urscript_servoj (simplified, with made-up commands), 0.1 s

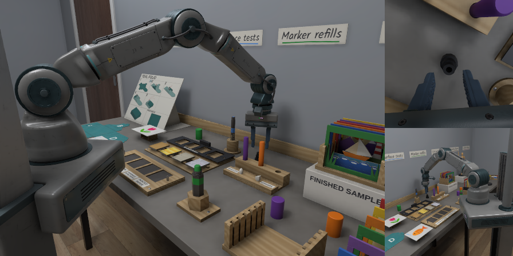R joints 57 63 6 63 -7 54 -43, 450 -533 71, 0 0 -100, 13 99 0, 38. Torso joints 581. Base. Camera -502 -449 422, 94 17 -29, 17 -99 -2
servoj([0.9912, 1.1015, 0.1030, 1.1047, -0.1141, 0.9406, -0.7443])
rq_move(166)
set_torso([0.581])
set_base([0.000, 0.000, 0.0000])

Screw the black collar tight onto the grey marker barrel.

servoj([0.9899, 1.1243, 0.1010, 1.1010, -0.1148, 0.9221, -0.7434])
